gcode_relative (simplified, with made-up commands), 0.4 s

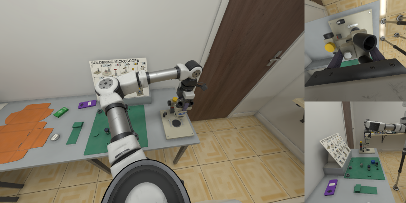R 640 -242 230, 0 0 -100, -100 0 0, 74. Base. Camera 250 -11 678, 69 -9 -72, -13 -99 0

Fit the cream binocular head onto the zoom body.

G91 G1 X-0.4 Y0.1 Z-9.0 A0.0 B0.0 C0.0 S63.6
